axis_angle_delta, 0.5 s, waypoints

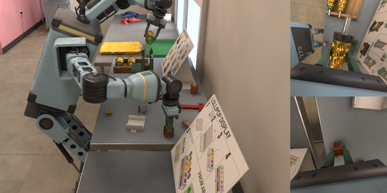R 438 -533 44, -1 1 -100, 1 100 1, 25. L 468 65 285, -35 6 -93, 92 -16 -36, 50. Base. Camera 141 -1623 762, 15 88 -45, 98 -17 0

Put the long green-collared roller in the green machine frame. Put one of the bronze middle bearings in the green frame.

right position: -0.1 -0.1 -0.1; rotation: -0.97 -0.25 -0.02 0.1; gripper: 1.6
left position: -2.9 -9.2 -1.5; rotation: -0.11 -0.99 0.04 2.8; gripper: 4.1
base: 0.0 0.0 0.0
